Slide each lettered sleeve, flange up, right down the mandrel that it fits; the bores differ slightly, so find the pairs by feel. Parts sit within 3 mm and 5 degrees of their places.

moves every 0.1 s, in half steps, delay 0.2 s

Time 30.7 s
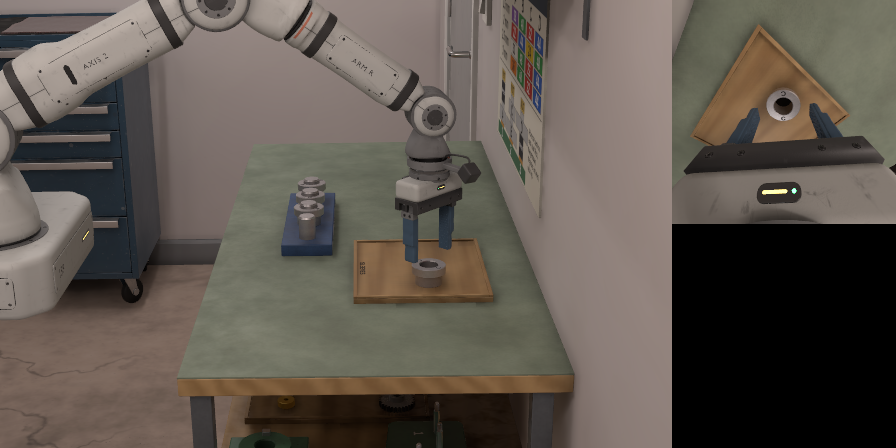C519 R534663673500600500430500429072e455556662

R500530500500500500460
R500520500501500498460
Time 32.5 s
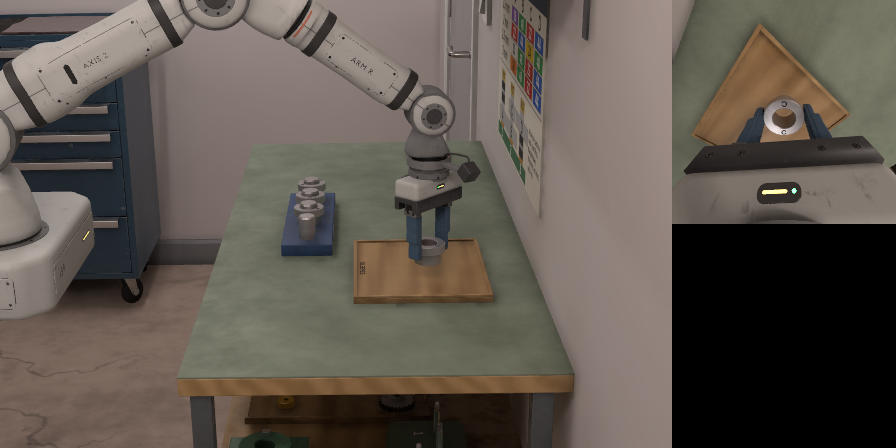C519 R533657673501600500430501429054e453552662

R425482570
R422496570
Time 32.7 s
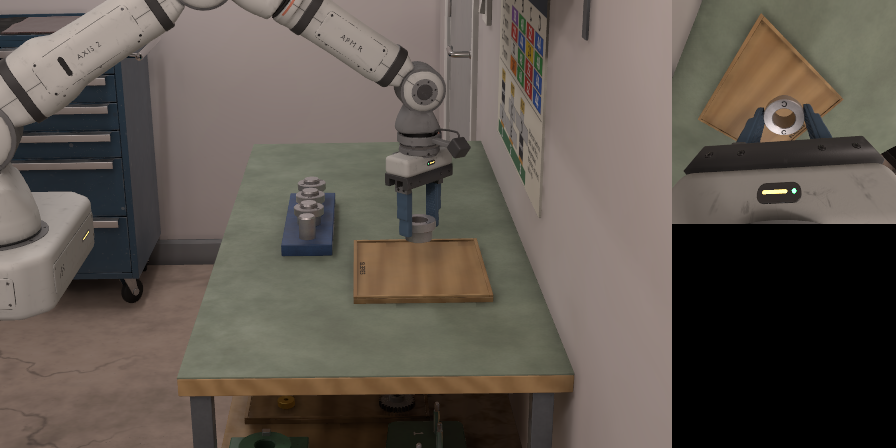C519 R527649679501600500430501429054e446542665

R421496572
R421496572
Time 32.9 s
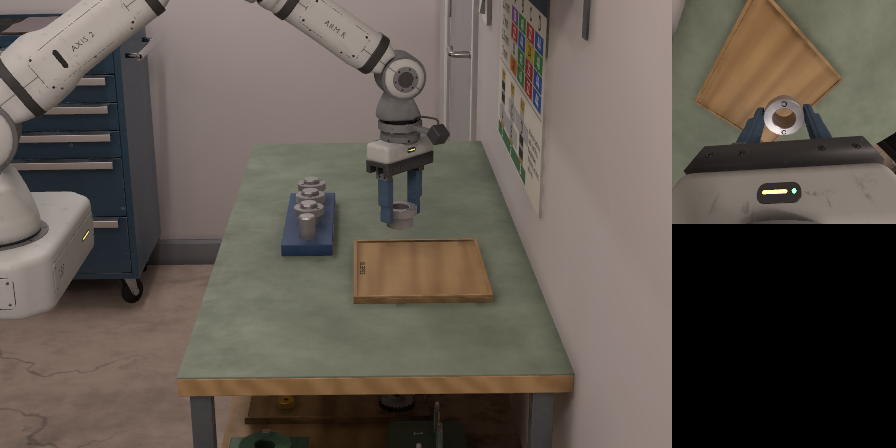C519 R521648685501600500430501429054e444540667

R421498572
R424502571
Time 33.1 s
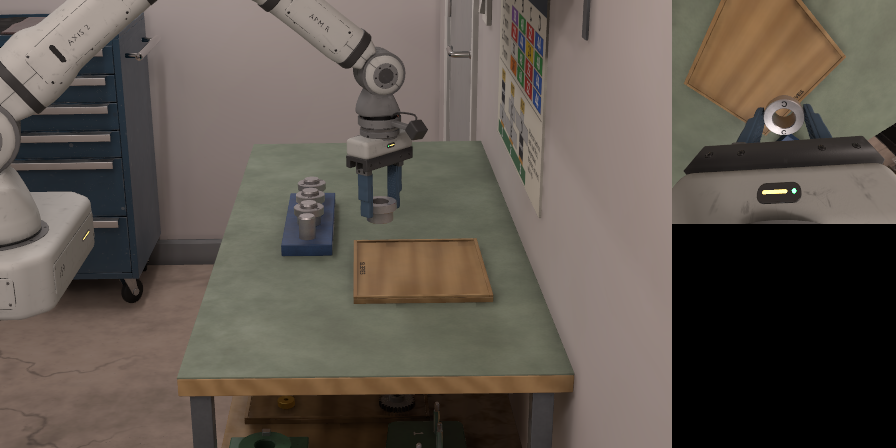C519 R511648694501600500430501429054e438534673

R426506568
R435508559
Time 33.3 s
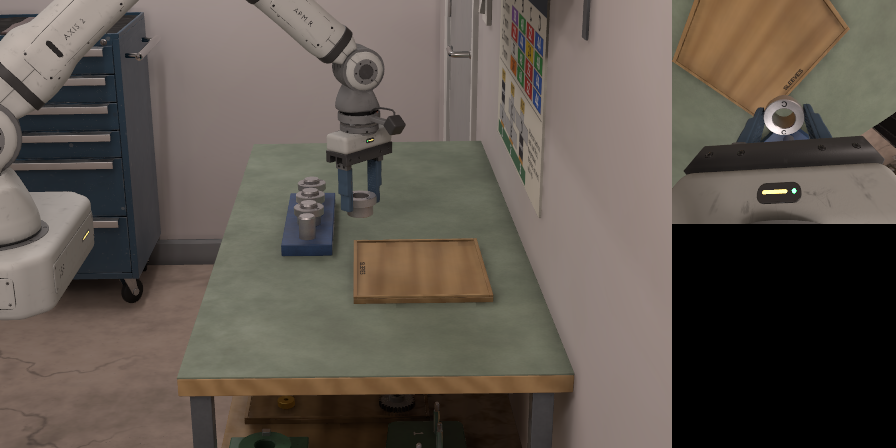C519 R505648700501600500430501429054e436532674

R447508550
R463506536
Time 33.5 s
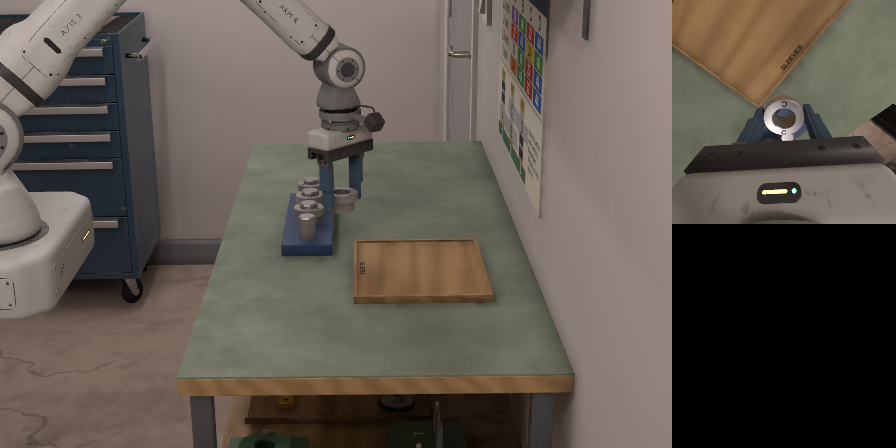C519 R497649707500600500430500429054e432530678

R477506524
R487502511
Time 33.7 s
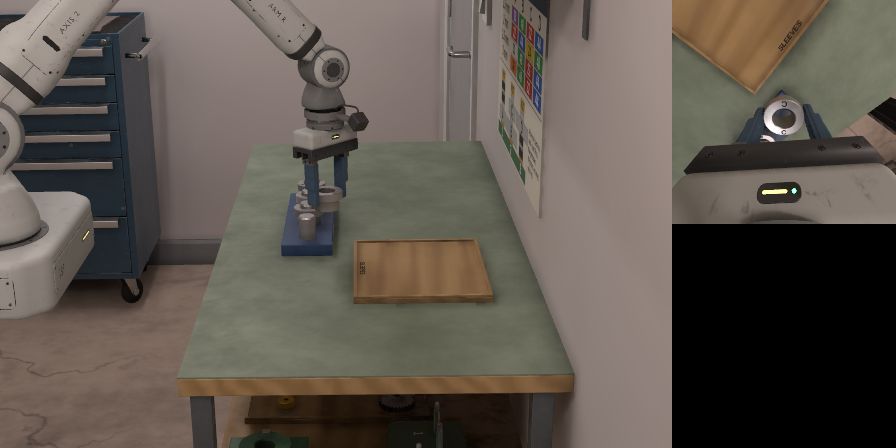C519 R490650713500600500430500429054e429529682

R495500504
hold
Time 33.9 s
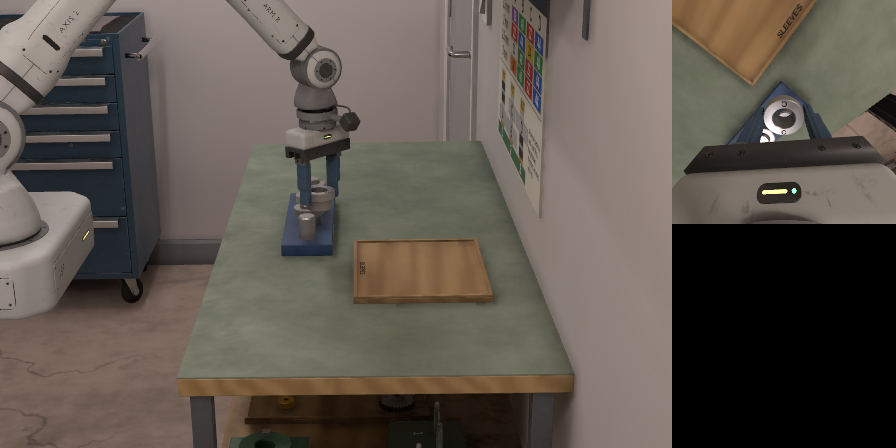C519 R488651715500600500430500429054e428529683

hold
R489502510
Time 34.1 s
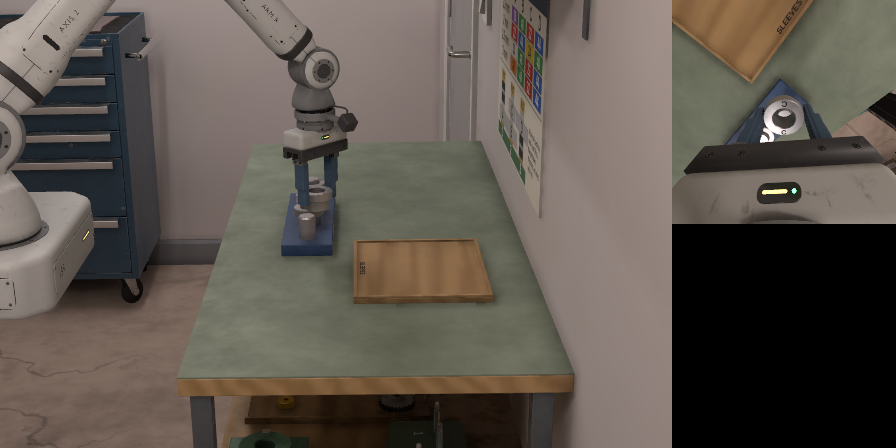C519 R488651716500600500430500429054e428529683

R480506523
R475514527
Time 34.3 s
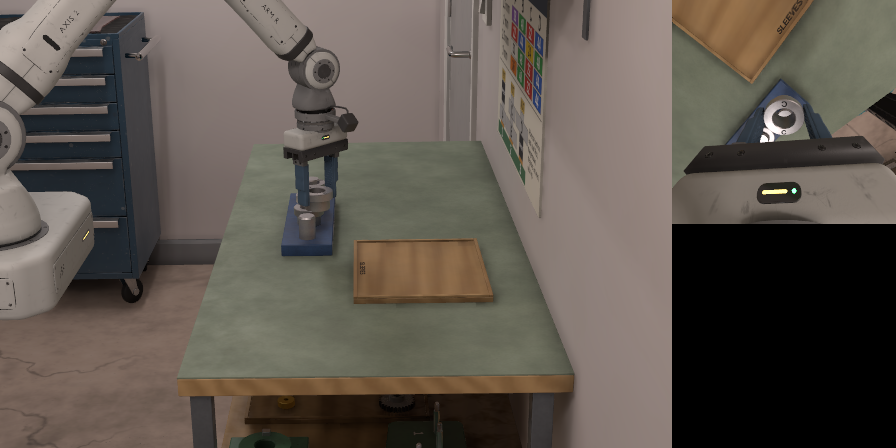C519 R488651716500600501430500429054e428529683

R480520523
R488522512
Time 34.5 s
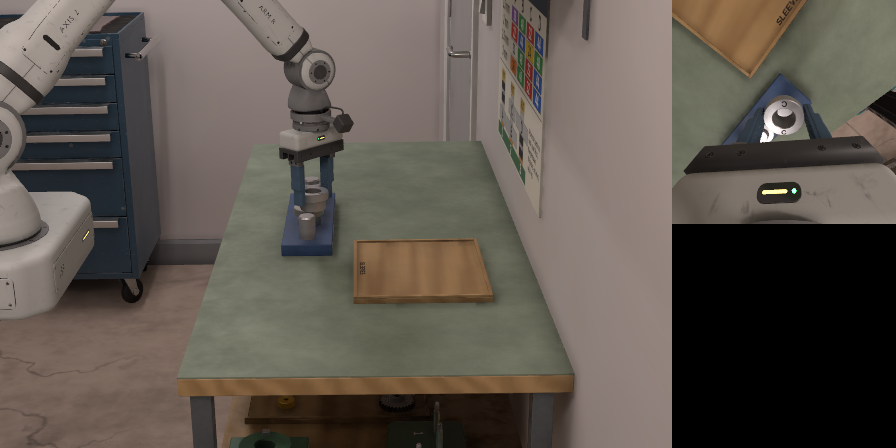C519 R485653719500600500430500429054e427529685

R495518504
R498516499
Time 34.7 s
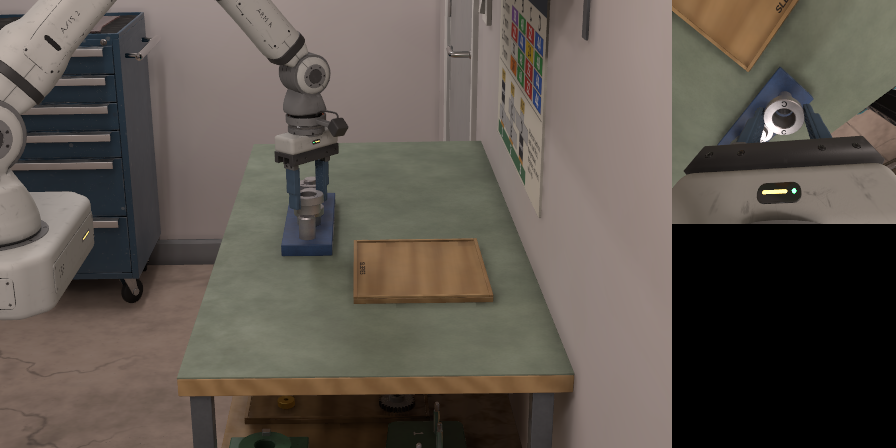C519 R484655721500600500430500429054e428530686

R498518499
R502526501
